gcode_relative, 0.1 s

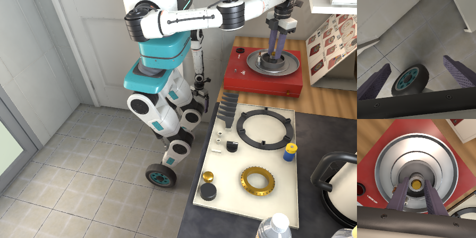R 523 55 910, 0 0 -100, 63 -78 0, 37. L 100 319 288, -2 -6 -100, 88 -48 1, 128. Base. Camera 463 -1016 1512, -27 67 -69, 95 30 -8

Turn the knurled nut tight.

T1 G91 G1 X0.0 Y0.0 Z0.0 A0.1 B-0.2 C-5.7 S0.2
